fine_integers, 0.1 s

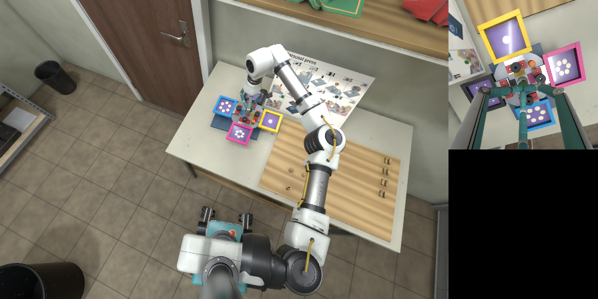R 685 -27 131, 0 1 -100, -47 88 1, 3, tips 0 -8 198, 6 4 198, -7 3 198. Base. Camera 130 4 961, 36 6 -93, 16 -99 0
68546,-2680,13069,-7602,30410,143,253,0,-813,19816,648,354,19787,-665,343,19783,0,0,0

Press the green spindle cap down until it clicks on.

68510,-2818,11831,-7623,30507,87,0,0,341,19419,-849,-493,19195,835,-505,19190,2,9,0
